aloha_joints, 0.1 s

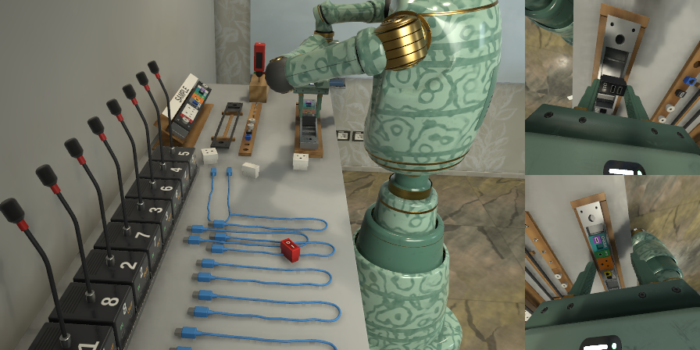R joints 70 68 -69 125 117 -112 -17, 381 -299 971, 0 1 -100, -95 -31 0, 63. L joints 74 -2 -89 93 105 -114 60, 354 -86 902, 0 1 -100, 95 31 1, 44. Torso joints 346. Base. Camera -71 1377 1474, 33 -82 -47, -93 -38 1
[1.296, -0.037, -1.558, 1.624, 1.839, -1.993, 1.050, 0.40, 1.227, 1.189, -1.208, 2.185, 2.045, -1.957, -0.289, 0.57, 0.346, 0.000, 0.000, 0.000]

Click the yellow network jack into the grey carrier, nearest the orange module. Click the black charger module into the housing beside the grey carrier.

[1.288, -0.050, -1.557, 1.608, 1.823, -1.983, 1.046, 0.31, 1.227, 1.189, -1.207, 2.186, 2.045, -1.957, -0.289, 0.57, 0.346, 0.000, 0.000, 0.000]
